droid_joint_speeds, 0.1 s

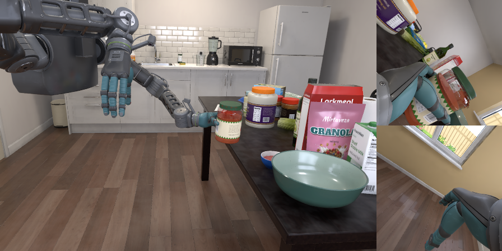R joints 124 63 -114 124 77 -111 126, 450 -337 270, 1 0 -100, 30 -95 0, 96, tips 16 -12 123, 21 102 125, 5 106 126, -12 107 121. L joints 46 36 -75 92 131 46 21, 675 84 135, 69 -72 6, -73 -69 3, 92, tips 10 8 124, 19 -99 126, 3 -99 125, -12 -100 122. Torso joints 351. Base. Camera 768 -914 423, -24 92 -30, 97 26 2

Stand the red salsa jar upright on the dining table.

[0.00, 0.00, 0.00, 0.01, 0.01, -0.01, 0.00, 0.00, 0.000, 0.000, 0.000, 0.000, 0.000, 0.000, 0.000, 0.000, 0.000, 0.000, 0.000, 0.000, 0.02, 0.01, 0.06, -0.40, -0.10, 0.08, 0.22, 0.19, 0.000, 0.000, 0.000, 0.000, 0.000, 0.000, 0.000, 0.000, 0.000, 0.000, 0.000, 0.000, -0.003, 0.000, 0.000, 0.00]
